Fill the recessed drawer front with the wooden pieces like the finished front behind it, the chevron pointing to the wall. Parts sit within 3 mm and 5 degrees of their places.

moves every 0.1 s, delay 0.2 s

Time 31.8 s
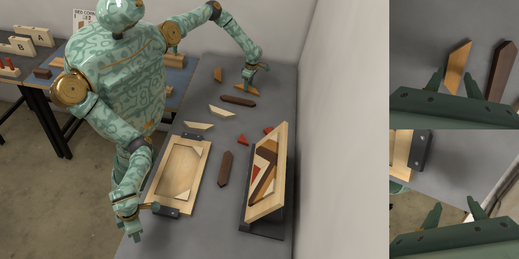C546 R451741365500600500541500409060e451710434 L576758584500600500447499415049e523658602

hold
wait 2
L500499500500500500493
L500492500500500500504
L499484500
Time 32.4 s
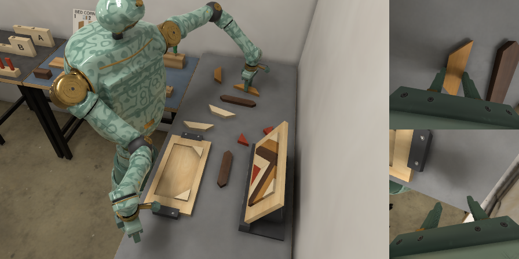C546 R451741365500600500541500409060e451710434 L576758584500600500447499415038e523658602

L498475498
L497471495500501500500
L493477488500504500500
L489486478500508500500e494494504
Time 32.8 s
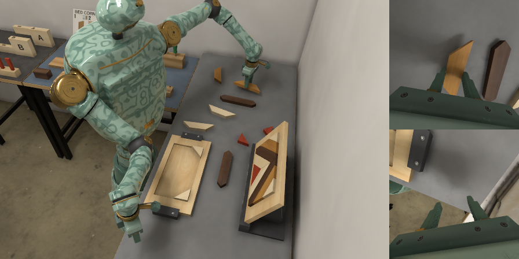C546 R451741365500600500541500409060e451710434 L575748583500600500446500416038e520652604

L483494467500512500500e496500503
L477498457500515500500
L470500445500519500500
L465500436500523501500
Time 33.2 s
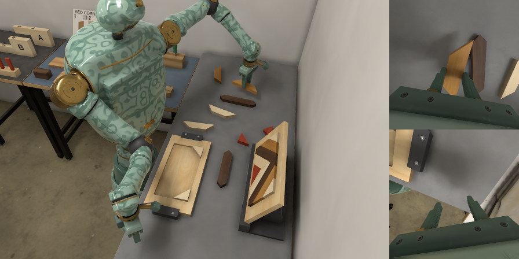C546 R451741365500600500541500409060e451710434 L568746569501600500433500426038e519651605

L462499430500525501500
L461499427500526500500
L461500427499526500500
L460500427499526500500
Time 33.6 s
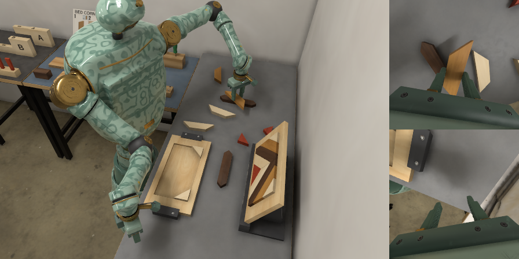C546 R451741365500600500541500409060e451710434 L552746540500600501410501455038e526661599

L460499427500526500500e527546451
L460499426500526500500
L461499426499526501500
L461500426499526501500
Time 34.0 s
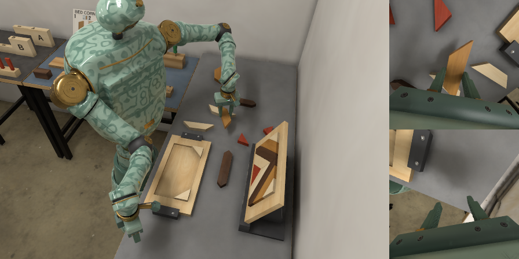C546 R451741365500600499541500409060e451710434 L535746507501600501400501494038e537681578

L460500427499526500500
L459499426499526499500
L459499426499526500500
L460499426499526500500e481511418
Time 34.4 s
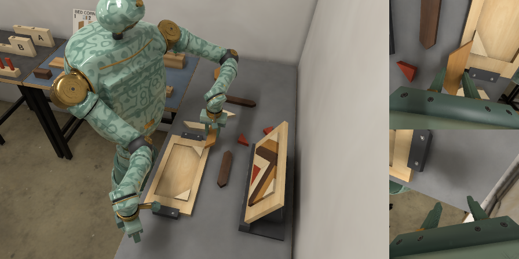C546 R451741365500600499541500409060e451710434 L516746471500600500407500538038e541693543

L460500427499526500500e472509423
L461501429499525500500e464506428
L465502435499523500500e461504439
L469504444498520500500
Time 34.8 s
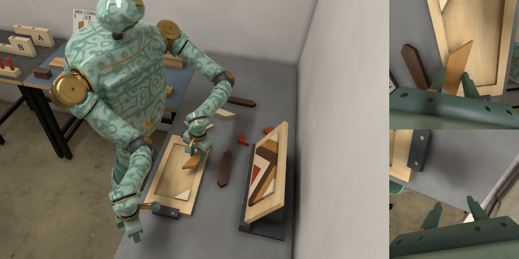C546 R451741365500600500541500409060e451710434 L501747443500600501425500567038e529696508

L475506455498516501500
L482506465499512501500
L488505477499508500500
L493504486499505500500
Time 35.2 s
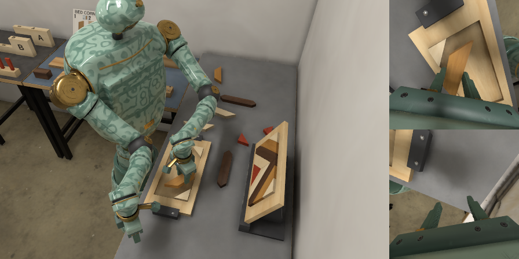C546 R451741365500600500541500409060e451710434 L490749422500600501445499583038e513696490

L497504494
hold
hold
hold
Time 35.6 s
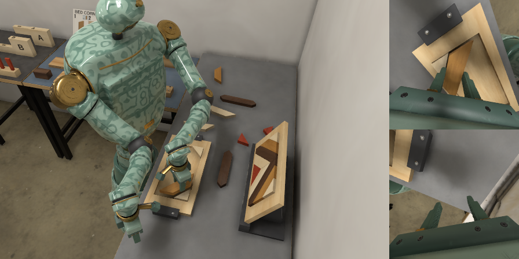C546 R451741365500600500541500409060e451710434 L488750418500600500449500586038e510696487

hold
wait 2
L500505501496500497500
L499510502492501494500
L498511502491501494500
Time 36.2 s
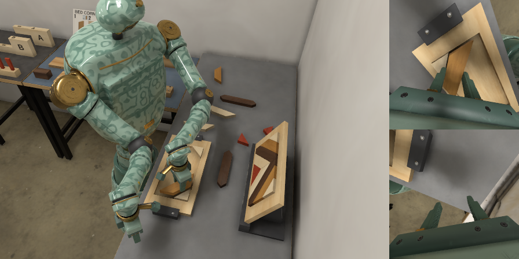C546 R451741365500600500541500409060e451710434 L488751418502600498448503586038e510697488

L499510502491500495500
L499508501494500497500
L500504501498500498510
L500501500500500499505
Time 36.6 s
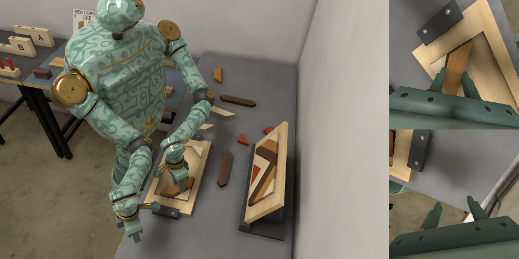C546 R451741365500600500541500409060e451710434 L488756419509599486450517585038e512701493

hold
hold
L500500500
L502500497
L503499494
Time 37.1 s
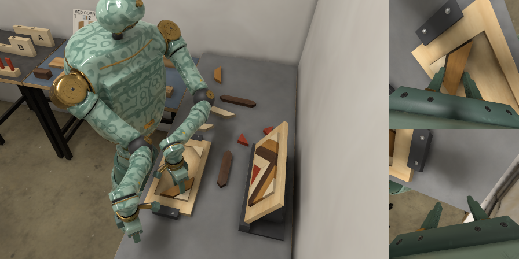C546 R451741365500600500541500409060e451710434 L488756419510598486450517585043e511701492

L502499496
L501500498
L501500500
hold
